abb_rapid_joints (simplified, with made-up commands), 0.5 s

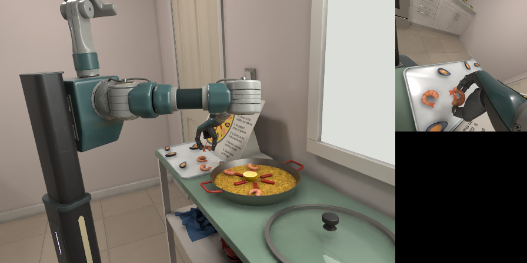R joints 89 62 -101 105 121 -59 -66, 454 -155 83, -1 1 -100, -11 99 1, 40, tips 15 17 124, 24 71 126, 6 72 125, -10 41 60, -21 41 54. Torso joints 703. Base. Camera -451 -848 475, 75 61 -27, 61 -79 -7
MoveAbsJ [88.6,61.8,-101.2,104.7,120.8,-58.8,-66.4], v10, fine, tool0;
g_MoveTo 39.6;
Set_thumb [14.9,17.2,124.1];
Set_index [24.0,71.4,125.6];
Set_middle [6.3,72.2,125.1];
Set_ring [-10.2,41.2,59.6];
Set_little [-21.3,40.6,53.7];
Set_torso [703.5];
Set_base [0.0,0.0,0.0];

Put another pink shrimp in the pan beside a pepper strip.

MoveAbsJ [88.7,80.6,-102.6,118.4,111.5,-50.7,-49.4], v200, fine, tool0;
g_MoveTo 25.0;
Set_thumb [15.0,23.5,123.4];
Set_index [23.1,67.7,124.4];
Set_middle [6.3,69.8,124.5];
Set_ring [-10.4,41.5,59.5];
Set_little [-20.7,40.6,53.5];
Set_base [0.0,0.1,0.0];
